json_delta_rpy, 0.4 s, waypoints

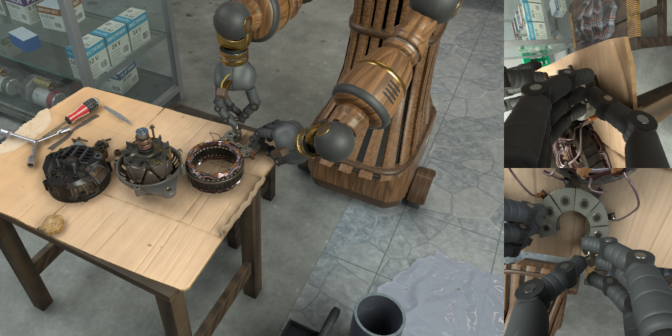R 492 -193 563, 0 0 -100, 27 -96 0, 8, tips 0 -11 145, 23 3 145, 0 15 147, -23 4 145. L 513 -111 526, -30 -79 -54, 20 50 -84, 0, tips 0 7 144, 23 -3 145, 0 -7 147, -23 -7 147. Camera 1271 288 1242, -64 -37 -68, -48 88 -2

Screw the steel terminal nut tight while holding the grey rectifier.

{"right": {"position": {"x": 1.9, "y": 0.9, "z": 0.0}, "rotation": {"roll": 0.0, "pitch": 0.0, "yaw": -46.7}, "grip": 0.00, "thumb": {"thumb_x": 0.0, "thumb_y": 7.0, "thumb_z": -3.0}, "index": {"index_x": 0.0, "index_y": -0.6, "index_z": -0.8}, "middle": {"middle_x": 0.0, "middle_y": -6.4, "middle_z": -2.2}, "ring": {"ring_x": 0.0, "ring_y": 0.8, "ring_z": -0.4}}, "left": {"position": {"x": -0.4, "y": 0.5, "z": -0.5}, "rotation": {"roll": 0.6, "pitch": 0.7, "yaw": 0.1}, "thumb": {"thumb_x": 0.0, "thumb_y": -1.6, "thumb_z": -0.8}, "index": {"index_x": 0.0, "index_y": 0.1, "index_z": 0.0}, "middle": {"middle_x": 0.0, "middle_y": 3.5, "middle_z": -1.4}, "ring": {"ring_x": 0.0, "ring_y": 4.8, "ring_z": -0.9}}}
